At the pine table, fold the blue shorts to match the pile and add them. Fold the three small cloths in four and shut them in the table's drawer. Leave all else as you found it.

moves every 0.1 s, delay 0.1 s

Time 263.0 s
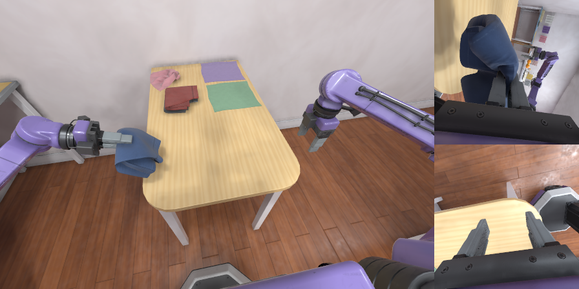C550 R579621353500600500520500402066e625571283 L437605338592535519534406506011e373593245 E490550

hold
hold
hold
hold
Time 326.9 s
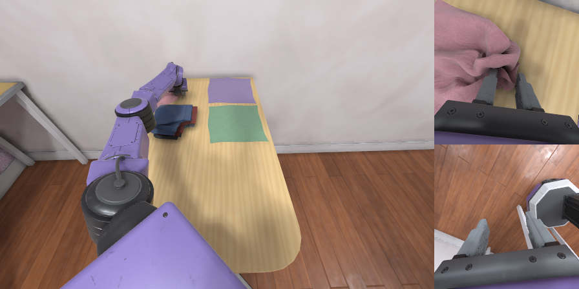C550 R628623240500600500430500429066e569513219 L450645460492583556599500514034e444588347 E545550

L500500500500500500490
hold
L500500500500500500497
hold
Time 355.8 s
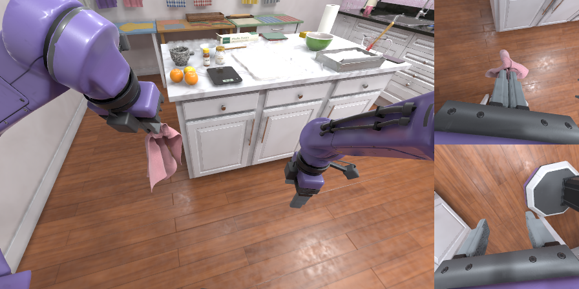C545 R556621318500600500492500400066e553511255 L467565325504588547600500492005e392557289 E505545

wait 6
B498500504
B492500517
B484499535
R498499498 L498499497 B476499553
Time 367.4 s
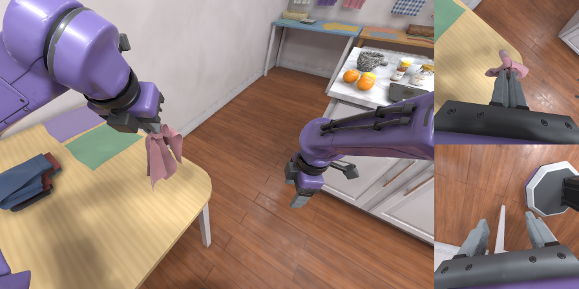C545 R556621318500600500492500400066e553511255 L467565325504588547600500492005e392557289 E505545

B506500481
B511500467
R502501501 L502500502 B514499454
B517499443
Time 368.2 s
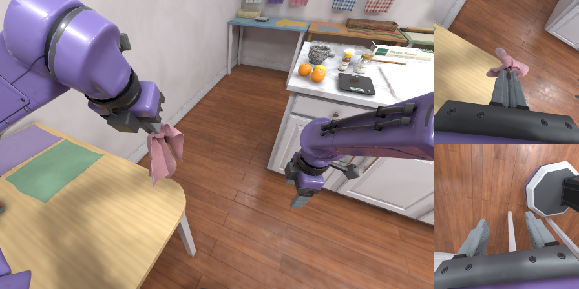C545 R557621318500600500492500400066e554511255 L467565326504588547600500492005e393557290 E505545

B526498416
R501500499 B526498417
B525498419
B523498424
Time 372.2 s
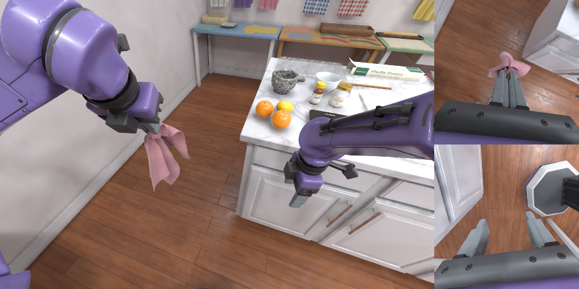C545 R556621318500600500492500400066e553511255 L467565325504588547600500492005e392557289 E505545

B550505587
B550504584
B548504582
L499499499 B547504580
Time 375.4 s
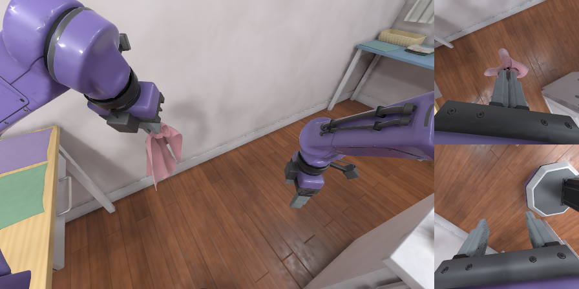C545 R556621318500600500492500400066e553511255 L467565325504588547600500492005e392557289 E505545

hold
hold
hold
hold
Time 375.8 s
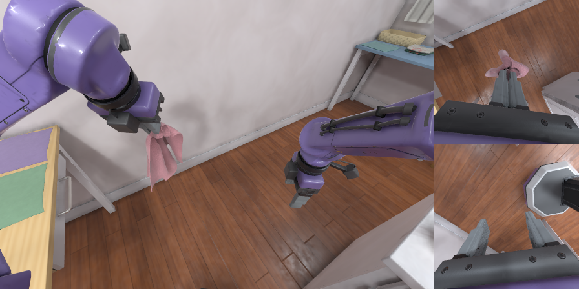C545 R556621318500600500492500400066e553511255 L467565325504588547600500492005e392557289 E505545

hold
hold
hold
hold
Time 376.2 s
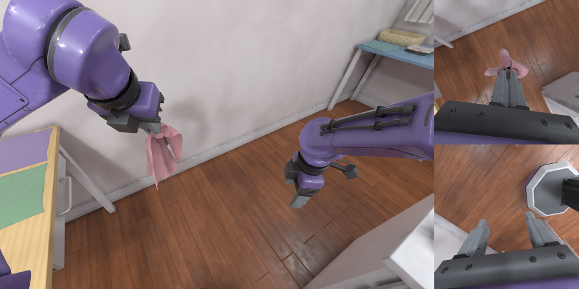C545 R556621318500600500492500400066e553511255 L467565325504588547600500492005e392557289 E505545

hold
hold
hold
hold
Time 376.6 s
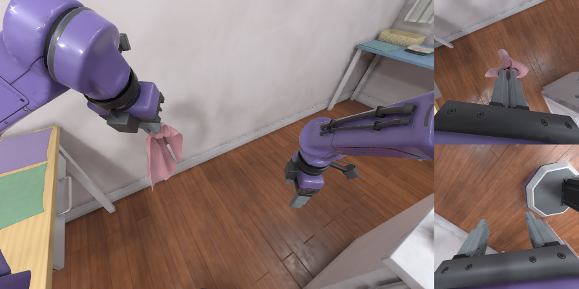C545 R556621318500600500492500400066e553511255 L467565325504588547600500492005e392557289 E505545

hold
hold
hold
hold
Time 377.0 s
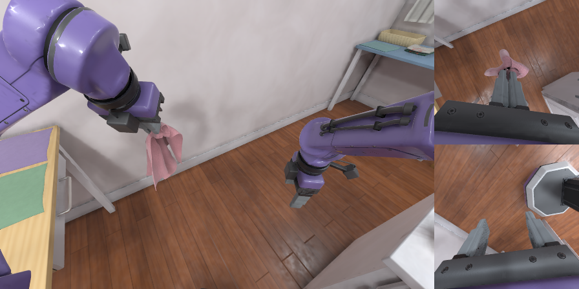C545 R556621318500600500492500400066e553511255 L467565325504588547600500492005e392557289 E505545

hold
hold
hold
hold
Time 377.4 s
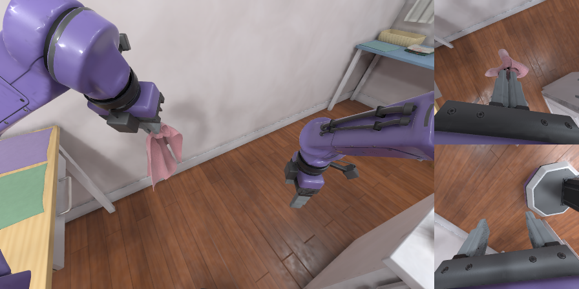C545 R556621318500600500492500400066e553511255 L467565325504588547600500492005e392557289 E505545

hold
B500500500
B503500500
B509500500
B516500499
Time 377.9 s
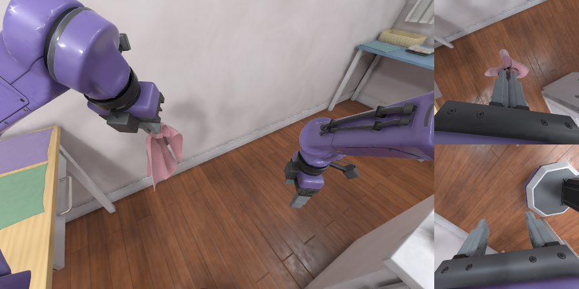C545 R556621318500600500492500400066e553511255 L467565326504588547600500492005e392557290 E505545

B524500496
B531499493
B538499492
B545499491
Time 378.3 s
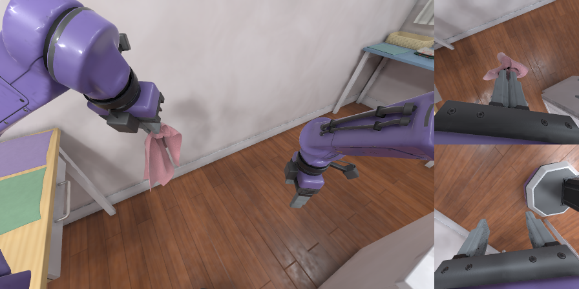C545 R556621318500600500492500400066e553511253 L467565326504588547600500492005e392557288 E505545

B551499493
B557498494
B561498495
B566498497
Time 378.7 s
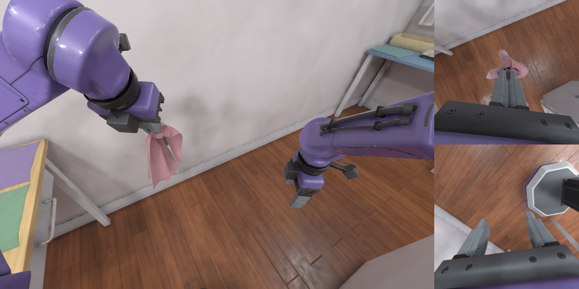C545 R556621318500600500492500400066e553511252 L467565326504588547600500492005e392557286 E505545

B569498499
B573498501
B575498502
B577498504
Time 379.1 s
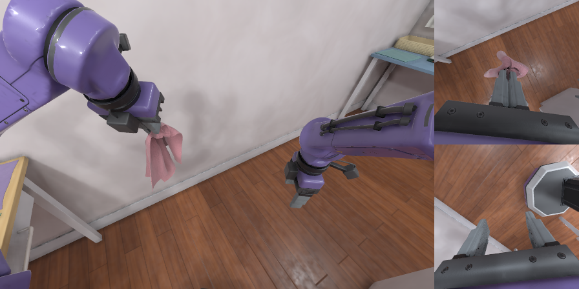C545 R556621318500600500492500400066e553511251 L467565326504588547600500492005e392557286 E505545

B577499505
B578499507
B577499506
B576499505
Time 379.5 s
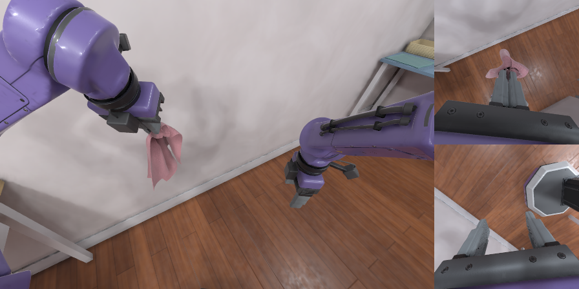C545 R556621318500600500492500400066e553511251 L467565325504588547600500492005e392557286 E505545

B574499506
B571499506
B568499506
B563500506
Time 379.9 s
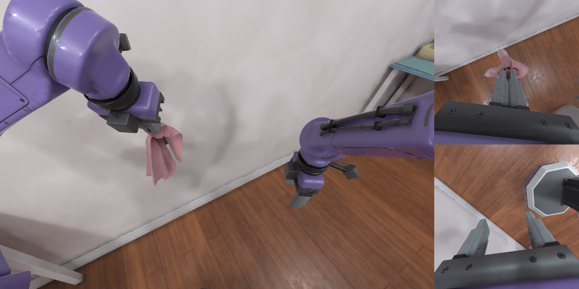C545 R556621317500600500492500400066e553511251 L467565325504588547600500492005e392557286 E505545

B559500505
B553500504
B548500503
B541500503
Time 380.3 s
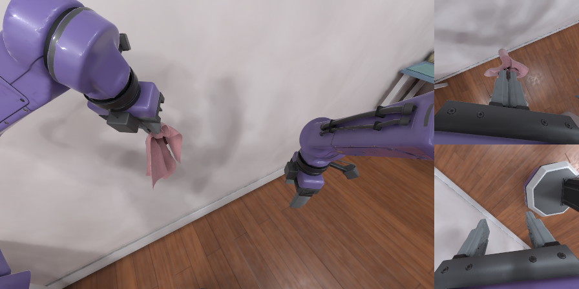C545 R556621317500600500492500400066e553511252 L467565325504588547600500492005e392557287 E505545

B535500503
B527500502
B520500502
B513500501
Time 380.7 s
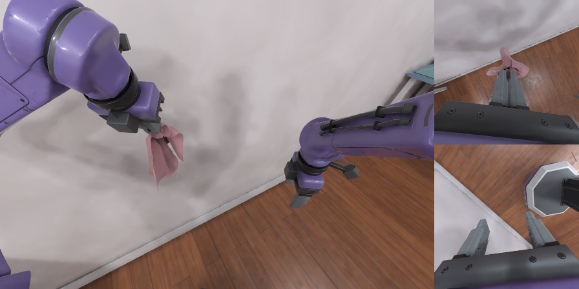C545 R556621317500600500492500400066e553511253 L467565325504588547600500492005e392557288 E505545

hold
B501500502
B499500505
B500500511
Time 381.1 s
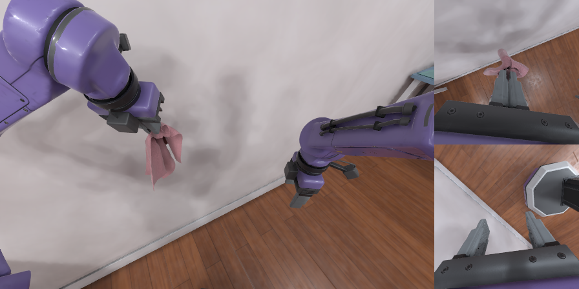C545 R556621318500600500492500400066e553511254 L467565325504588547600500492005e392557290 E505545

B500500518
B500500524
B500500530
B500500535
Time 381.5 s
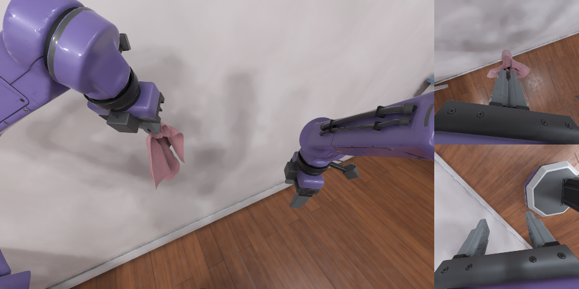C545 R556621318500600500492500400066e554511254 L467565325504588547600500492005e393557290 E505545

R499500500 B500500541
L499500500 B500500546
L499500500 B500500551
B500500555
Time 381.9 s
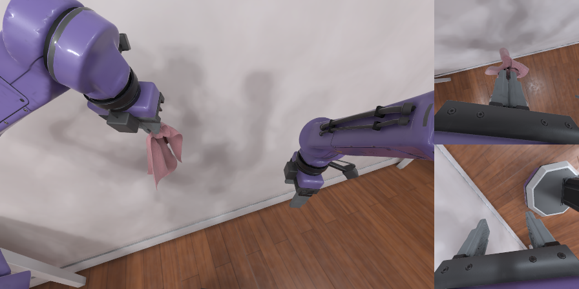C545 R556621318500600500492500400066e554511254 L467565325504588547600500492005e393557291 E505545

B500500560
B500500564
B500500569
L499500499 B500500572
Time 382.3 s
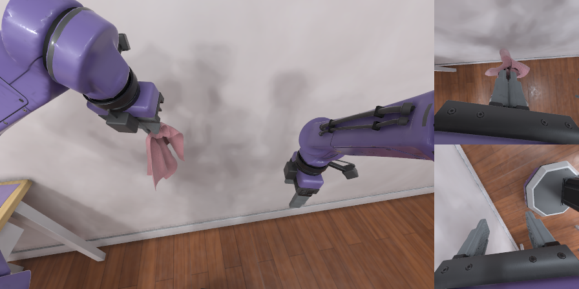C545 R556621318500600500492500400066e554511253 L467565325504588547600500492005e394557292 E505545

R499499500 B500500576
B500500578
B501499581
B501499584
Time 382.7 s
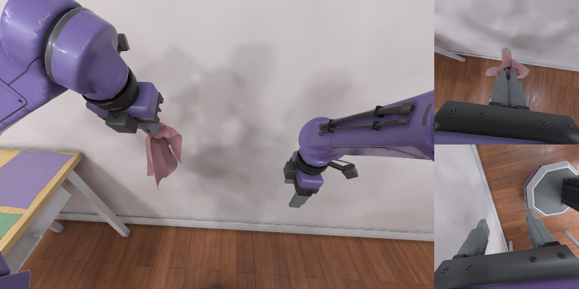C545 R556621318500600500492500400066e554511253 L467565325504588547600500492005e394557292 E505545

B500499587
B500499589
B500499590
B500499591
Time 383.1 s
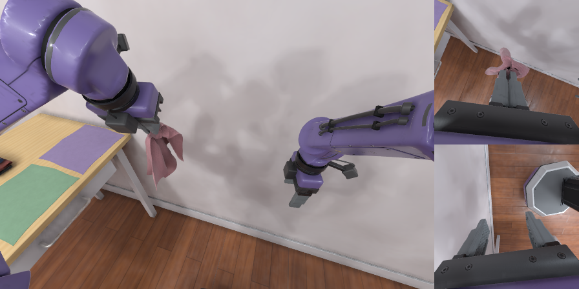C545 R556621318500600500492500400066e554511253 L467565325504588547600500492005e394557292 E505545

B500499593
B501499593
B501499593
B500499593
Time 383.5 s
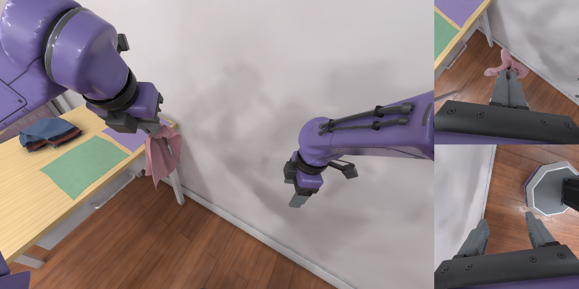C545 R556621318500600500492500400066e554511253 L467565325504588547600500492005e394557293 E505545

R500500500 B500499593
B501499591
B501499590
B501499589
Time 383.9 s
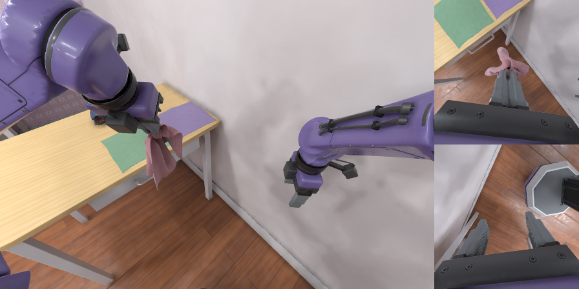C545 R556621318500600500492500400066e555511253 L467565325504588547600500492005e394557293 E505545

B500499587
B501499584
B501499581
B501499578
